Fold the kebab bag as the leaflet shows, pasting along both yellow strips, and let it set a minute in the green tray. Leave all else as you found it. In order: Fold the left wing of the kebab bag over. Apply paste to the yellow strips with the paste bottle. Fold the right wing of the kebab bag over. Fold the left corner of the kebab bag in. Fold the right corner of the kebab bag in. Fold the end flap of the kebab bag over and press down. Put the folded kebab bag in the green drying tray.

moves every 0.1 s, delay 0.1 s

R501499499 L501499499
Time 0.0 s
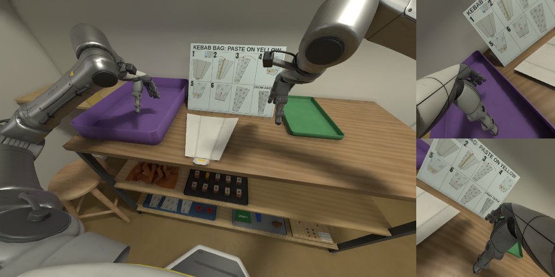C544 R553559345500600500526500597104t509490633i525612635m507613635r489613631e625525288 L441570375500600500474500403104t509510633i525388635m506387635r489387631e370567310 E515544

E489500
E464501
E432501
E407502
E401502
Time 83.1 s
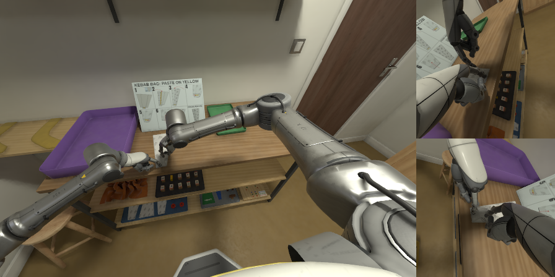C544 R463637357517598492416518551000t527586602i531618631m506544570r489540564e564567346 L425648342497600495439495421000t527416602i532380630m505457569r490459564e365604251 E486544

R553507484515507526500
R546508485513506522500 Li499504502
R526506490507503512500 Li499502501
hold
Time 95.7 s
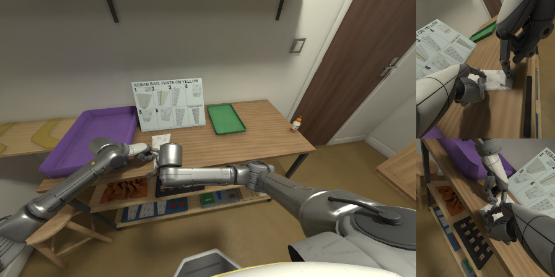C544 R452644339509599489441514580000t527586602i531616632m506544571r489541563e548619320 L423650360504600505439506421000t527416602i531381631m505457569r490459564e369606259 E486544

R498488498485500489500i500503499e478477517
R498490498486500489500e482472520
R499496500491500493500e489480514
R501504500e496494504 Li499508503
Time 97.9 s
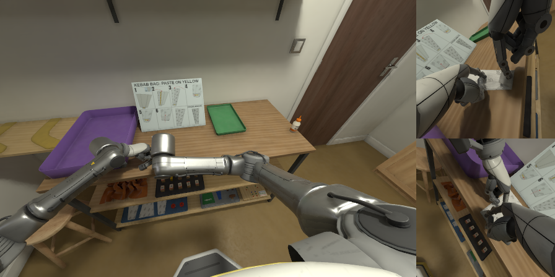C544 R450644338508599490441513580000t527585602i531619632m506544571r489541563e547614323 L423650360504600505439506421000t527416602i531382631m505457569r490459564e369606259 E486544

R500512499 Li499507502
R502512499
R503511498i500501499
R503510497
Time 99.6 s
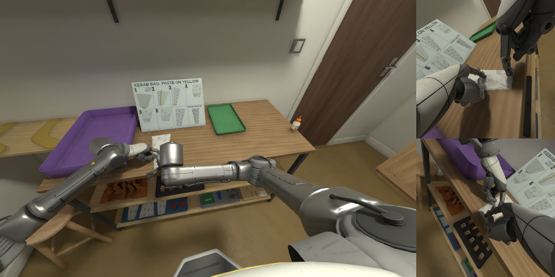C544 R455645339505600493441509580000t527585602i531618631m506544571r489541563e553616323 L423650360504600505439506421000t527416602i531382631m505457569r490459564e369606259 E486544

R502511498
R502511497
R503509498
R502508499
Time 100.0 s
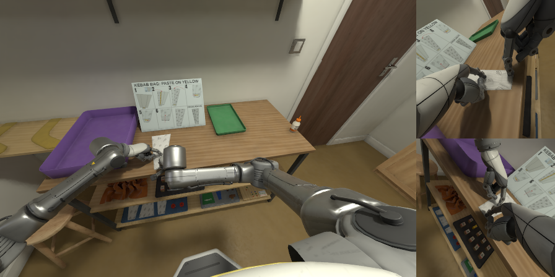C544 R455647339504600494441507580000t527585602i531621630m506544571r489541563e554618322 L422650360504600505439506421000t527416602i531381631m505457569r490459564e369606259 E486544

Ri500497502
hold
Ri500496502
R501506500i500497501
R500502501
R500496502
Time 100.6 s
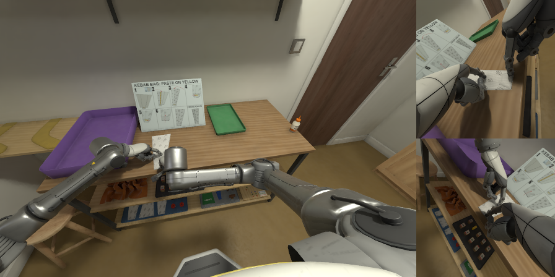C544 R455647339503600495441506580000t527585602i531620631m506544571r489541563e555618321 L422650360504600505439506421000t527416602i531381631m505457569r490459564e369606259 E486544

R500491502i500497501
R503485502499499499500i500497501
R521481508504492503500i500500499
R542481517508485508500i500501499e563488505
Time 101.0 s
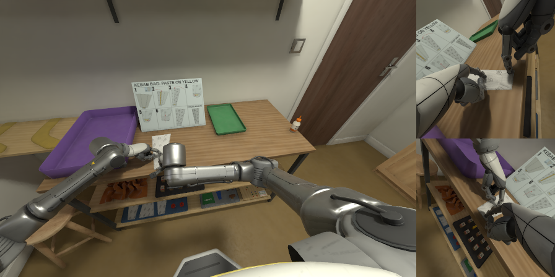C544 R456643340504600494439507579000t527585602i531617632m506544571r489541563e558615323 L423650360504600505439506421000t527416602i532381631m505457569r490459564e369606259 E486544

R554488522510480511500i500502499e584486498
R552494522510481511500
R533498513507488507500
R513499505
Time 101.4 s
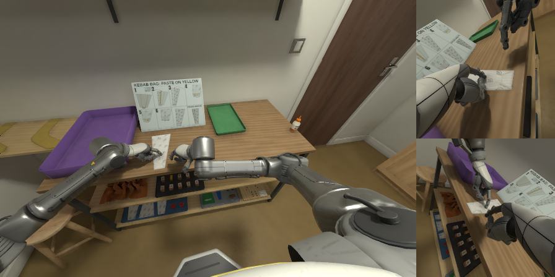C544 R474639349491599508422488561000t527585602i531618631m506544571r489541563e586611321 L422650360504600505439506421000t527416602i531382631m505457569r490459564e368606258 E486544

R501500501500499501500
hold
hold
Li499507503
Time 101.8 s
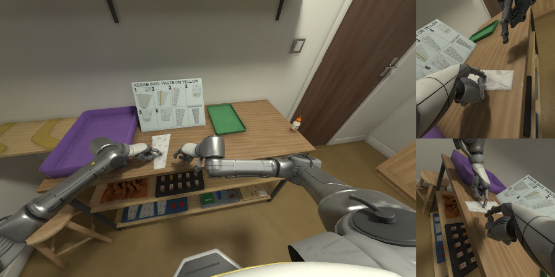C544 R476639349489599508421486560000t527585602i531618631m506544571r489541563e588610320 L423650360504600505439506421000t527416602i531382631m505457569r490459564e369606259 E486544

Rt498493508i499499501m500499502r500500501
Rt493470526i497495503m500498521r500497514
Rt488444533i495493504m500527555r499509548 Li499506502
Rt485422523i495494503m501562560r498549565
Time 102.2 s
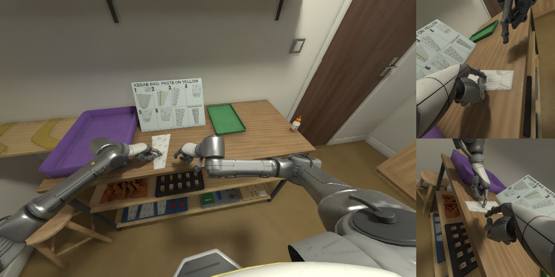C544 R476639349489599508421486560000t523568620i529616633m505540584r489537573e588610320 L423650360504600505439506421000t527416602i531382632m505457569r490459564e369606259 E486544

Rt489435507i497495503r499567549 Li499505502
Rt494461497i499499501m501538510r501560517 Li499506502
Rt498483496i500501500m500518500r501529500
Rt499493498r501513498 Li499505501
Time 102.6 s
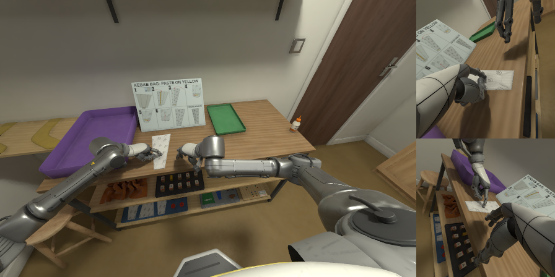C544 R476639349489599508421486560097t509494634i525611635m506604636r489605633e588610320 L423650360504600505439506421000t527416602i531382631m505457569r490459564e369606259 E486544

Rm500506499r500505499
R500500499t501503500i500499500m500499499r500499500
R495501495502501501500t501508501i499495501m500494500r500493500 Li499506502
R489502490505503503500t502510500i500492500m500491500r500490500
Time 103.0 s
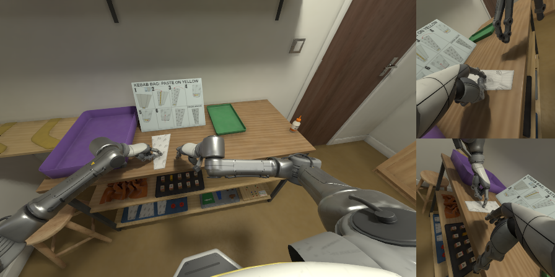C544 R476639349489599509421486560102t509493633i525611635m506610635r489611631e587611320 L423650360504600505439506421000t527416602i531381631m505457569r490459564e369606259 E486544

R484503486508505505500t502510500i500491500m500489500r500490500
R481504483509506507500t502510500i500490499m500489500r500490500
R478505481510506508500t502510500i500490500m500489500r500490500
R476506480511507508500t502511500i500490500m500490500r500489500
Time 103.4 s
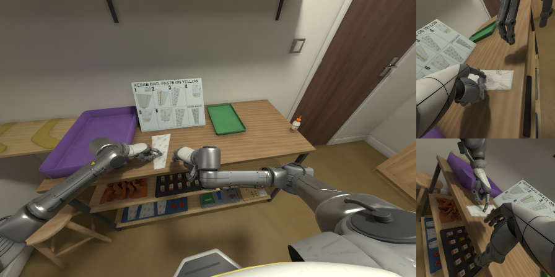C544 R467640343481596522428471563072t512507634i525596635m506595635r489596631e580623311 L423650360504600505439506421000t527416602i531381631m505457569r490459564e369606259 E486544

R476507479512508509500t502511500i500490500m500490500r500489500e476532468 Li499506503
R476507479513508509500t502511500i500490500m500489500r500489500
R479507481513508509500t502510500i500489500m500489500r500490500 L501504499
R481507483513508509500t501509500i500489500m500489500r500490500 L501503499
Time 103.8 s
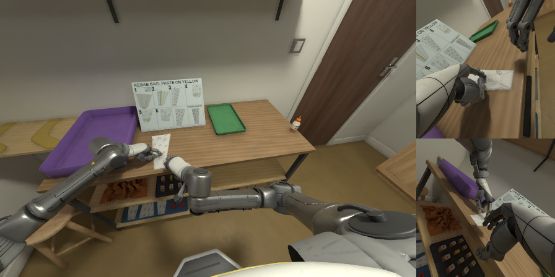C544 R458642337474589538438455564048t514519634i525585635m506583635r489583631e570635298 L423650360504600505439506421000t527416602i531381631m505457569r490459564e369605259 E486544

R485509484514508510500t501508501i500489500m500494500r500495500 L501502499i499505502
R488510485514508511500t500503501i500495500m500495500r500495500 L501501498
R490511486515509511500t500502500i500496500m500496500r500496500e489514469 L502501495
R491511487516510511500m500499500e488510475 L502502492i500504501
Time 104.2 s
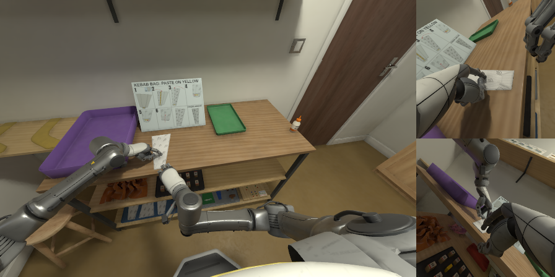C544 R452645331469576557453435560030t515527635i525574635m506574635r489575631e565643283 L423649360504600504439505421000t527416602i530382632m505457569r490459564e369605259 E486544

R491512488516509511500t500506498i500496499m500499499e486507481 L503502488
R490511490515509511500t500499500i500499500m501500500e483504488 L503502485i501504501
R489509493514508511500t500503500i500498500m500498500 L504502483i501505501
R488507496513508510500t500506499i499497499m500498500 L504502482
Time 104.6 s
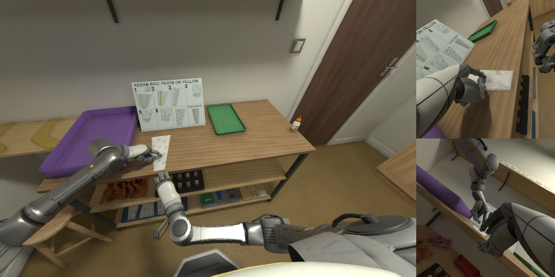C544 R448649328468556576473417549026t515530634i525571635m507573635r489573631e557645277 L424650355503600504439505421000t527416602i530381631m505457569r490459564e368606255 E486544

R489506499510506508500t501510497i499494498m500496499 L504502482
R491504500508505506500t500498501i500502501m500500501 L504502482i501505502
R495502500m500501501 L504502483
R499500500502501501500i501504501 L503502485i502505502
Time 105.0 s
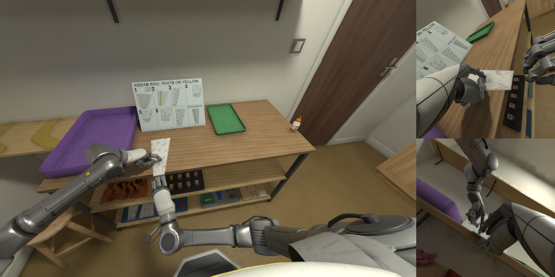C544 R443651328469541586486409538022t516532634i524570636m506571636r489573631e549645276 L425650348503600504439505421000t527416602i530381631m505457569r490459564e366607250 E486544

R501499500500500500500m500501500 L503501487
L503502490i501506502
L502502493
hold
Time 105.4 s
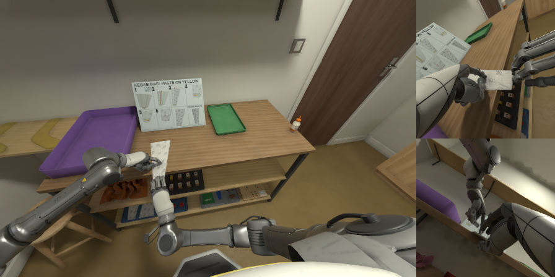C544 R443650328469541586486409538025t515530634i525571635m506572636r489573631e549645277 L425650345503600504439505421000t527416602i532382631m505457569r490459564e365607247 E486544

hold
hold
R500500504t500503500i500497500m500497500r500496500
R498500509t500505499i500498500m500498500
R497499514t500502500i500499500r500499500 Li500505502
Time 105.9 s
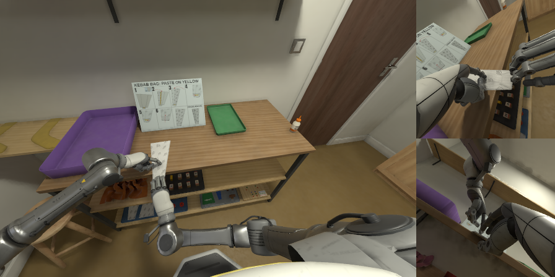C544 R443651330469541586486409538021t516532634i525569635m506570636r489570631e549645277 L425650345503600504439505421000t527416602i532382631m505457569r490459564e365607247 E486544

R496498516i500499500m500499500r500499500 L501500499
R497499514 L501493498
R497499510t500501500m500498500r500498500 L500484498
R499498505t501505500i500496500m500495500r500495500 L494477498i499502500
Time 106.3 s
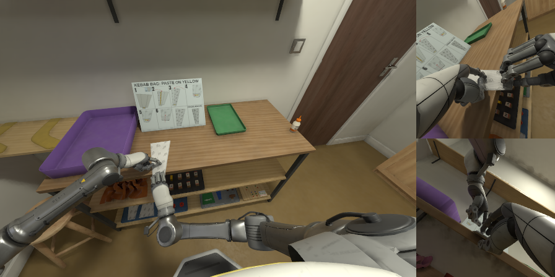C544 R441651335469541586486409538020t516533634i525568635m506568636r489568631e547644280 L425647344503600503439504421000t527416602i532386633m505457569r490459564e365605248 E486544

Ri500495500m500494500r500495500 L485473497i499497499
Rt501505500i500495500m500494500r500495500 L473471496i500495498
Rt501505500i500495500m500494500r500495500 L463470495
Rt501505500i500495500m500494500r500495500 L457471495e481470485
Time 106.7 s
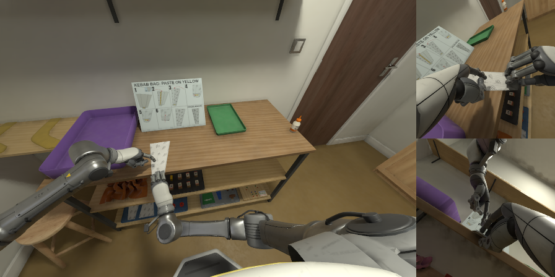C544 R441650336469541586486409538008t516538634i525563635m506562636r489563631e547644281 L417637343502600503439504421000t527416602i531382631m505457569r490459564e358595245 E486544

Rt501505500i500495500m500499499r500495500 L457474495
Rt500500499i500494500m500500499r500495500 L464479495
Rt500505498i499497499m500496498r500495500 L473484496
Rt501510496i498495497m500494498 L485491498
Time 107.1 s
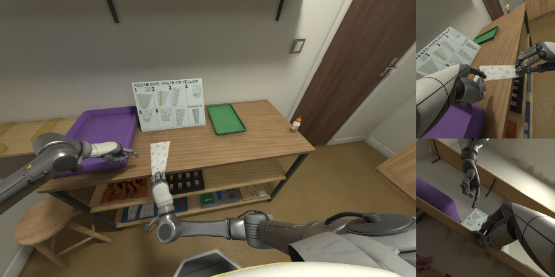C544 R441650336469541586486409538004t517540634i526559636m507560635r489556632e547644281 L400627341503600503439504421000t527416602i531381631m505457569r490459564e352585239 E486544

Rt502516495i498493496m500494498r500497499
Rt501515495r500496498
Rt501514495
Rt501513496
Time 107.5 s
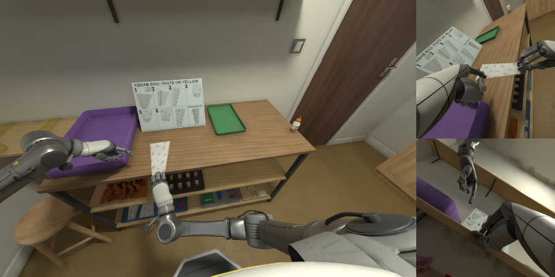C544 R441650336469540586486408538001t517542634i525559635m507559636r489556632e547644281 L398627341502600503439504421000t527416602i531381631m505457569r490459564e352585239 E486544

Rt501513496
Rt501513496 L502499499
Rt501513496m499494498
R501500500t501513495
Rt501513495
Rt501514495 L501498499
Rt501513496
R501496500t501513496
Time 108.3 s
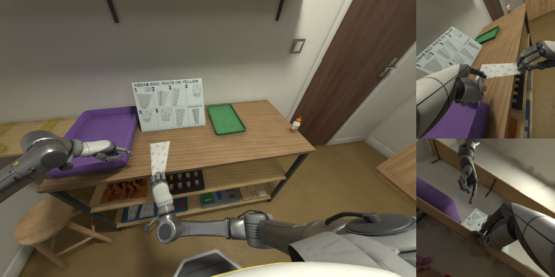C544 R441650336469540586486408538001t517542634i525559635m506559636r489556632e547644281 L398626341502600503439503421000t527416602i531381631m505457569r490459564e352584239 E486544

R501488501t501513496i499494498
R501478502t501514495
R501471502t501514495
R500466502t500513495 L502499499
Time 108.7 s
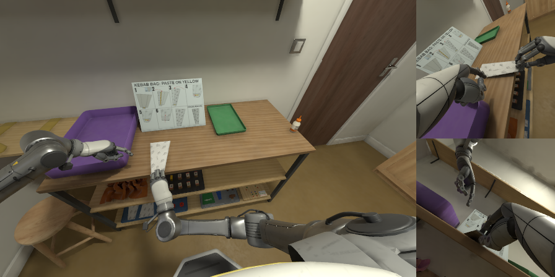C544 R441643337469541586486409538000t517543634i525559635m506558636r489554631e548643281 L398626341502600503439503421000t527416602i531381631m505457569r490459564e352584239 E486544

R500462503t500512496r500498499
R500459504t500512496i498493497e495497509
R500457505t500512496e493496510
R500456505t500511496e491496509
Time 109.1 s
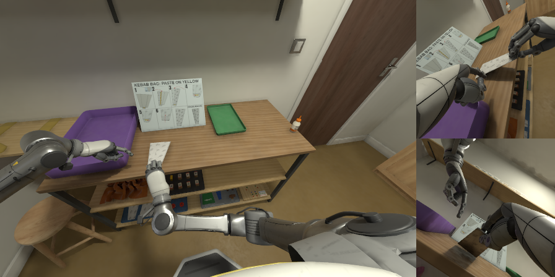C544 R440627339469541586486409539000t517544634i524560635m506558635r489554631e546642284 L399626341502600502439503421000t527416602i531381631m505457569r490459564e352584239 E486544

R500457505t499511496i499492497e490495507
R500463504t499510497e489495507
R500470503t499510497 L501499499
R501481501t499510496
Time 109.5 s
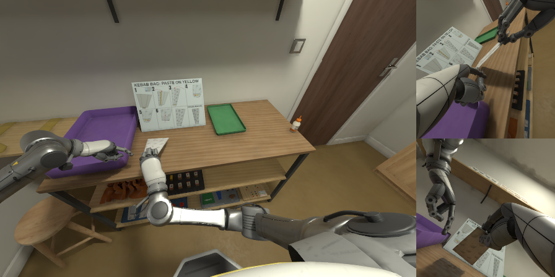C544 R440611341469541586486409539000t517544634i524560635m506558635r489554631e543641286 L399626341502600503439503421000t527416602i531381631m505457569r490459564e352584239 E486544

R501491500t499510496
Rt499510496m500496497
Rt498510496
Rt498510497
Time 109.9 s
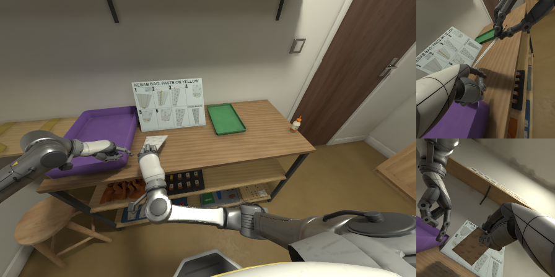C544 R440610341469541586486409538000t518544633i524560635m506557635r489554631e542641287 L398626341502600503439503421000t527416602i531381631m505457569r490459564e352584239 E486544

R508498502t498510497m500496498
R520497506t498510497
R533496510t498510496
R543494512t498510496e537501506
R549493515499500500500t498510496e544498508
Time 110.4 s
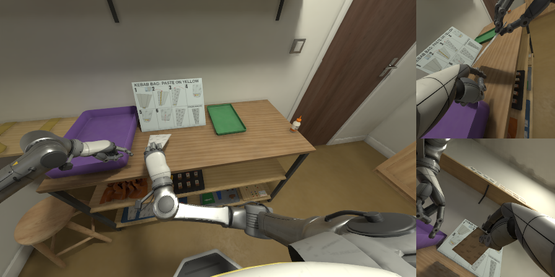C544 R451608344469541586486409538000t517544633i524560635m506557635r489554631e553641288 L399626341503600503439504421000t527416602i531381631m505457569r490459564e352584239 E486544

R554493518t498510496e549496507
R558493520t498510497e554493505
R560493522500501500500t497510497e557489505
R560494525t497510497e558484505
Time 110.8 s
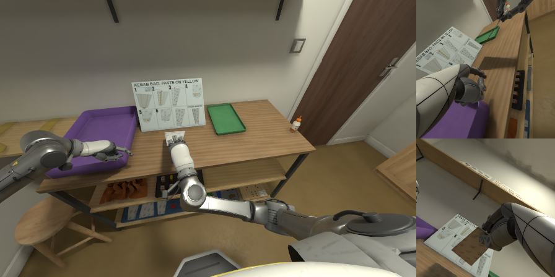C544 R474606353469543585485410540000t517544634i524560635m506557635r489554631e575638290 L398626341503600503439504421000t527416602i531381631m505457569r490459564e352584238 E486544

R558496528500501500500t497510496e557481504
R557497531t497510496e555478503
R556498535499500500500t497510496e553474502
R557499540t497510497e552470501
